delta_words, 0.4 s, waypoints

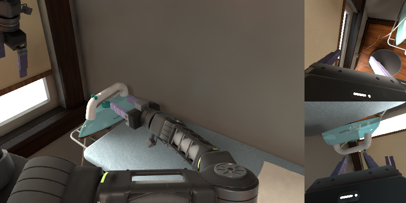R -110 522 827, -65 9 75, -76 0 -65, 60. L -476 383 856, -27 94 20, 76 34 -56, 110. Camera 1525, 0 53 85, 100 0 0

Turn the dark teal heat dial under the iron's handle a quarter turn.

done
